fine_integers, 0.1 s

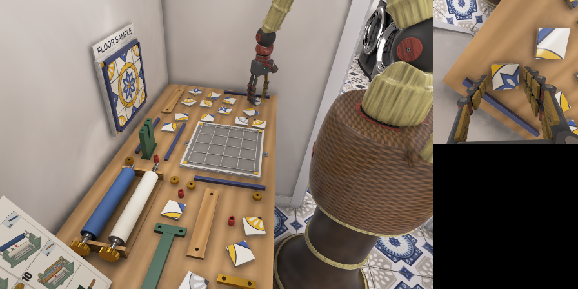R 480 -368 37, 0 0 -100, 59 81 0, 66. Base. Camera 283 794 646, 25 -75 -62, -94 -34 3
48003,-36814,3714,-9686,-29847,-51,6648,0,0,0

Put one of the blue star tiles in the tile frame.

48038,-36854,2914,-9754,-29851,-105,6650,2,4,1
